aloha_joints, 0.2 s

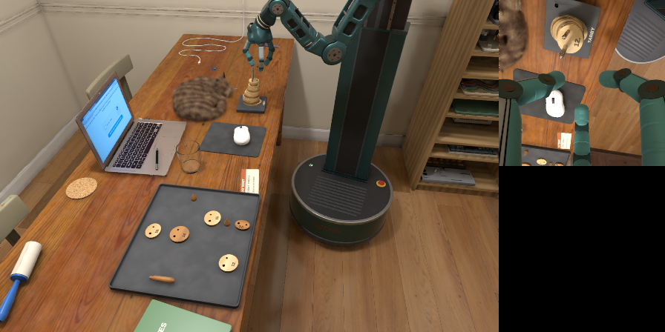R joints 64 17 120 -17 -100 -162, 228 -376 215, 0 0 -100, 1 100 -1, 45, tips 0 -31 152, 27 16 152, -27 15 152. Torso joints 707. Base. Camera 1409 124 827, -67 -32 -67, -41 91 -2
[1.110, 0.304, 2.096, -0.305, -1.745, -2.827, 0.30, 0.000, -0.031, 0.152, 0.027, 0.016, 0.152, -0.027, 0.015, 0.152, 0.707, 0.000, 0.000, 0.000]

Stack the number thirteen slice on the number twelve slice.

[0.934, 0.286, 2.095, -0.448, -1.795, -2.664, 0.31, 0.000, -0.030, 0.152, 0.027, 0.016, 0.152, -0.026, 0.015, 0.152, 0.707, 0.000, 0.000, 0.000]
